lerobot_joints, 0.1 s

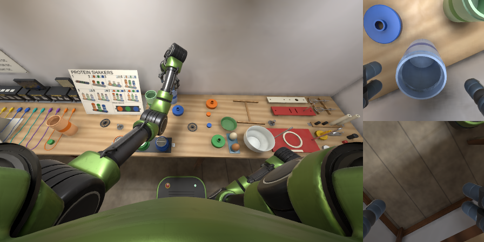R joints 59 -14 125 -34 -89 -126, 190 -520 -17, 0 0 -100, 48 88 0, 88, tips 0 -53 145, 12 52 147, -12 52 147. L joints -19 48 71 -40 -103 -119, 709 78 176, 0 0 -100, 55 84 0, 95, tips 0 57 146, 12 -55 147, -12 -56 147. Torso joints 600. Base. Camera 100 -1 739, 50 0 -86, 0 -100 0
{"right_j1.pos": 59.1, "right_j2.pos": -14.3, "right_j3.pos": 125.5, "right_j4.pos": -33.6, "right_j5.pos": -88.6, "right_j6.pos": -126.1, "right_grip.pos": 70, "right_thumb_x.pos": 0.0, "right_thumb_y.pos": -52.8, "right_thumb_z.pos": 145.3, "right_index_x.pos": 11.5, "right_index_y.pos": 52.2, "right_index_z.pos": 146.8, "right_middle_x.pos": -11.5, "right_middle_y.pos": 51.7, "right_middle_z.pos": 146.7, "left_j1.pos": -19.0, "left_j2.pos": 47.8, "left_j3.pos": 71.2, "left_j4.pos": -40.0, "left_j5.pos": -103.2, "left_j6.pos": -119.2, "left_grip.pos": 75, "left_thumb_x.pos": 0.0, "left_thumb_y.pos": 56.8, "left_thumb_z.pos": 145.8, "left_index_x.pos": 11.5, "left_index_y.pos": -55.3, "left_index_z.pos": 146.8, "left_middle_x.pos": -11.5, "left_middle_y.pos": -55.5, "left_middle_z.pos": 146.9, "t1.pos": 599.8, "forward.pos": 0.0, "left.pos": 0.0, "turn_left.pos": 0.0}

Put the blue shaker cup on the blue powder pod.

{"right_j1.pos": 59.1, "right_j2.pos": -14.3, "right_j3.pos": 125.5, "right_j4.pos": -33.6, "right_j5.pos": -88.6, "right_j6.pos": -126.2, "right_grip.pos": 70, "right_thumb_x.pos": 0.0, "right_thumb_y.pos": -52.8, "right_thumb_z.pos": 145.2, "right_index_x.pos": 11.5, "right_index_y.pos": 53.0, "right_index_z.pos": 146.7, "right_middle_x.pos": -11.5, "right_middle_y.pos": 52.1, "right_middle_z.pos": 146.7, "left_j1.pos": -19.0, "left_j2.pos": 48.1, "left_j3.pos": 64.7, "left_j4.pos": -38.8, "left_j5.pos": -98.9, "left_j6.pos": -115.2, "left_grip.pos": 75, "left_thumb_x.pos": 0.0, "left_thumb_y.pos": 56.6, "left_thumb_z.pos": 145.5, "left_index_x.pos": 11.5, "left_index_y.pos": -55.6, "left_index_z.pos": 146.8, "left_middle_x.pos": -11.5, "left_middle_y.pos": -55.5, "left_middle_z.pos": 146.8, "t1.pos": 599.7, "forward.pos": 0.0, "left.pos": 0.0, "turn_left.pos": 0.0}
